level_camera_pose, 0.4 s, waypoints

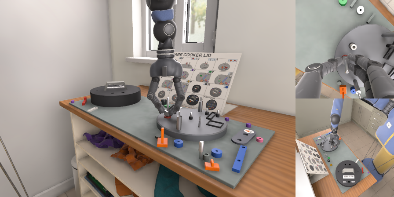R 68 213 623, 4 100 -1, 98 -4 -20, 13, tips 0 -19 177, 15 17 178, -15 17 178. Base. Camera 278, 0 27 96, 100 1 0
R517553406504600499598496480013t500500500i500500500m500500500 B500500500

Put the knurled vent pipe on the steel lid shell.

R517554406502600499577498436001t500510496i500493497m500493498
